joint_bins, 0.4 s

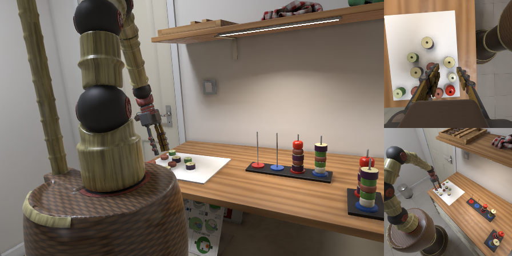R joints -41 16 40 87 -17 46 135, 457 299 119, 4 -25 -97, -99 -16 0, 48. Torso joints 310. Base. Camera -320 -594 482, 73 65 -23, 65 -76 -8

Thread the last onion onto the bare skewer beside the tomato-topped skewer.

115 145 130 115 130 128 154 94 128 128 128 128
